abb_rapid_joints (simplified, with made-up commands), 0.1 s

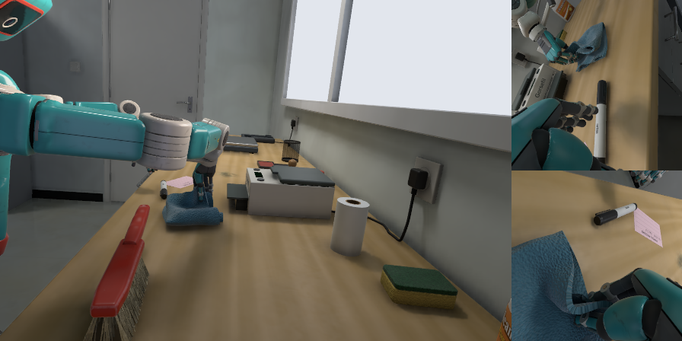R joints 88 33 -84 64 95 -71 -35, 437 -127 40, -12 -24 -96, 43 86 -27, 2, tips 10 22 83, 14 35 83, 3 33 83, -10 31 81, -18 30 72. L joints 85 32 -73 52 111 -79 -69, 440 125 63, 0 0 -100, -9 100 0, 63, tips 10 8 81, 14 -68 82, 3 -70 83, -9 -70 81, -18 -67 68. Torso joints 325. Camera -61 -677 287, 77 60 -22, 63 -77 9
T_ROB_R: MoveAbsJ [88.2,32.8,-83.7,64.1,95.4,-71.4,-34.6], v10, fine, tool0;
T_ROB_R: g_MoveTo 2.0;
T_ROB_R: Set_thumb [10.1,21.9,83.4];
T_ROB_R: Set_index [14.5,34.7,83.4];
T_ROB_R: Set_middle [2.5,33.0,83.0];
T_ROB_R: Set_ring [-9.9,30.7,81.2];
T_ROB_R: Set_little [-17.5,30.1,72.3];
T_ROB_L: MoveAbsJ [85.4,32.0,-73.4,52.1,110.7,-78.6,-69.1], v10, fine, tool0;
T_ROB_L: g_MoveTo 63.4;
T_ROB_L: Set_thumb [9.9,8.0,81.2];
T_ROB_L: Set_index [14.0,-68.3,82.5];
T_ROB_L: Set_middle [2.8,-69.8,82.6];
T_ROB_L: Set_ring [-8.5,-69.9,80.5];
T_ROB_L: Set_little [-18.5,-67.1,68.2];
Set_torso [324.6];

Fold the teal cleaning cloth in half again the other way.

T_ROB_R: MoveAbsJ [87.4,35.2,-83.7,66.8,94.2,-69.3,-30.4], v150, fine, tool0;
T_ROB_R: g_MoveTo 0.0;
T_ROB_R: Set_thumb [18.9,67.6,43.8];
T_ROB_R: Set_index [10.1,6.7,64.3];
T_ROB_R: Set_middle [3.9,19.9,74.5];
T_ROB_R: Set_ring [-5.9,22.5,76.6];
T_ROB_R: Set_little [-17.9,30.8,72.3];
T_ROB_L: Set_thumb [10.0,7.4,81.3];
T_ROB_L: Set_index [13.9,-69.7,82.5];
T_ROB_L: Set_middle [2.8,-69.9,82.6];
T_ROB_L: Set_ring [-8.5,-70.2,80.4];
T_ROB_L: Set_little [-18.4,-67.2,68.1];
